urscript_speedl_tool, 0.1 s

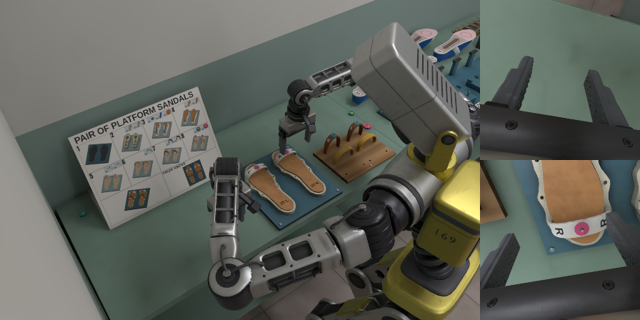R 157 965 1057, 0 100 1, -83 0 -56, 95. L -49 960 736, 0 100 0, -81 0 -59, 56. Base. Camera 1060, -2 70 72, 100 3 0

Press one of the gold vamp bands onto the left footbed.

speedl(in_tool([0.129, -0.206, -0.046, 0.00, 0.00, 0.00]), a=5) # right
rq_move(35) # right
speedl(in_tool([0.000, 0.000, 0.000, 0.00, 0.00, 0.00]), a=5) # left
rq_move(124) # left
set_base([0.000, 0.000, 0.00])
